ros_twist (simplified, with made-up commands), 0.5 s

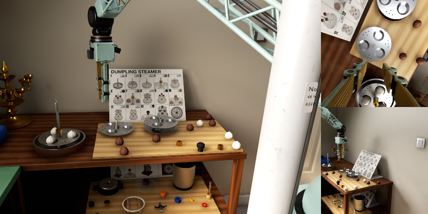R 910 461 200, -1 0 -100, -95 -30 1, 46. Camera -272 401 546, 93 -16 -32, -16 -99 3

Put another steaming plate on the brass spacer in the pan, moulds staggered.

twist: {linear: {x: 0.052, y: -0.098, z: -0.148}, angular: {x: 0.00, y: 0.01, z: 0.37}}
gripper: {position: 0.046}
